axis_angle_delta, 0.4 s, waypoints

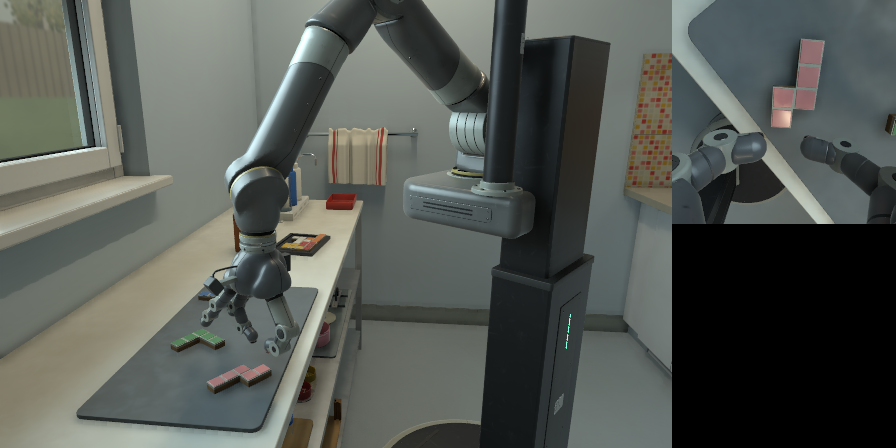R 153 548 68, 2 2 -100, 100 5 2, 29, tips 0 -27 158, 30 124 157, 0 25 160, -30 125 157. Camera -468 965 479, 69 -67 -26, -70 -72 -1

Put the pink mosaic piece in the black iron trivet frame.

position: -0.1 0.5 -4.4; rotation: -0.63 0.17 -0.76 1.8; gripper: 2.9; thumb: 0.0 0.0 0.0; index: 0.0 0.1 0.0; middle: 0.0 0.0 0.0; ring: 0.0 0.0 0.0
